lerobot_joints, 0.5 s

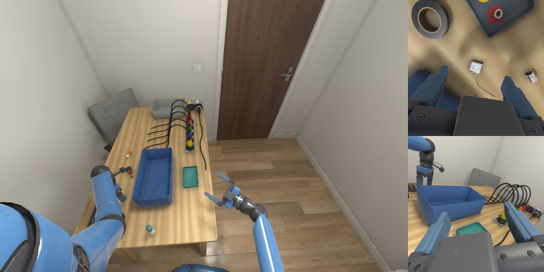R joints -7 -10 97 90 -54 -122, 471 15 254, 48 88 -3, 77 -41 48, 94. L joints 42 23 61 0 -84 104, 442 545 68, 0 0 -100, 56 83 0, 94. Torso joints 815. Base. Camera 110 10 943, 70 9 -71, 13 -99 0
{"right_j1.pos": -7.0, "right_j2.pos": -10.5, "right_j3.pos": 97.2, "right_j4.pos": 90.4, "right_j5.pos": -54.0, "right_j6.pos": -121.8, "right_grip.pos": 100, "left_j1.pos": 42.3, "left_j2.pos": 23.2, "left_j3.pos": 61.0, "left_j4.pos": 0.1, "left_j5.pos": -84.1, "left_j6.pos": 103.8, "left_grip.pos": 100, "t1.pos": 815.4, "forward.pos": 0.0, "left.pos": 0.0, "turn_left.pos": 0.0}

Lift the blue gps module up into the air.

{"right_j1.pos": -7.0, "right_j2.pos": -10.5, "right_j3.pos": 97.2, "right_j4.pos": 90.4, "right_j5.pos": -54.1, "right_j6.pos": -121.7, "right_grip.pos": 100, "left_j1.pos": 42.2, "left_j2.pos": 26.7, "left_j3.pos": 46.8, "left_j4.pos": 0.1, "left_j5.pos": -73.5, "left_j6.pos": 100.1, "left_grip.pos": 57, "t1.pos": 815.4, "forward.pos": 0.0, "left.pos": 0.0, "turn_left.pos": 0.0}
